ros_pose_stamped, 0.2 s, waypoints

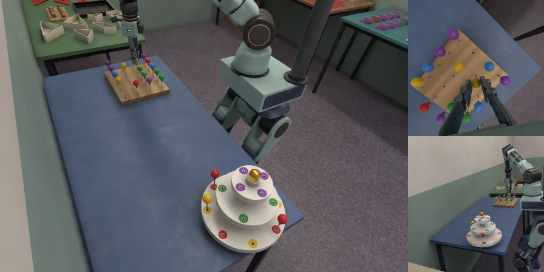R 333 -464 106, 0 0 -100, -54 -84 0, 24. Base. Camera 648 637 701, -40 -59 -70, -86 51 7
pose: {position: {x: 0.3332, y: -0.4641, z: 0.1064}, orientation: {x: 0.959, y: -0.283, z: 0.000, w: 0.001}}
gripper: {position: 0.0244}
base: {forward: 0.0000, left: 0.0000, turn_left: 0.000}

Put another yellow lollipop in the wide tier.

pose: {position: {x: 0.3352, y: -0.4564, z: 0.1941}, orientation: {x: 0.959, y: -0.283, z: 0.004, w: -0.002}}
gripper: {position: 0.0211}
base: {forward: -0.0005, left: 0.0000, turn_left: 0.000}
